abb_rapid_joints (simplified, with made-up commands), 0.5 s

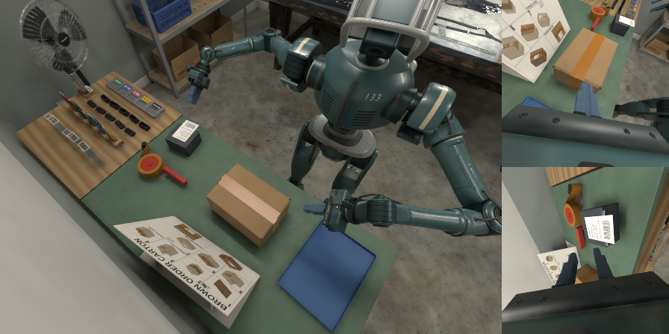R joints 113 136 -108 102 -65 54 36, 269 -609 1052, 80 12 -59, -58 -9 -81, 31. L joints 68 51 -65 113 -81 55 -23, 452 65 1111, 16 -75 -64, -98 -22 1, 0. Torso joints 482. Base. Camera 776 108 1830, -41 -33 -85, -59 81 -3
T_ROB_R: MoveAbsJ [112.7,135.9,-107.6,101.7,-65.4,53.7,36.0], v10, fine, tool0;
T_ROB_R: g_MoveTo 30.8;
T_ROB_L: MoveAbsJ [67.5,51.4,-64.7,113.4,-81.3,55.2,-23.4], v10, fine, tool0;
T_ROB_L: g_MoveTo 0.0;
Set_torso [482.0];
Set_base [0.0,0.0,0.0];

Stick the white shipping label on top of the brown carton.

T_ROB_R: MoveAbsJ [112.8,135.8,-107.7,101.5,-65.4,53.7,35.9], v40, fine, tool0;
T_ROB_L: MoveAbsJ [67.6,51.4,-64.8,113.4,-81.5,55.2,-23.2], v40, fine, tool0;
Set_base [-1.0,-8.7,-1.1];
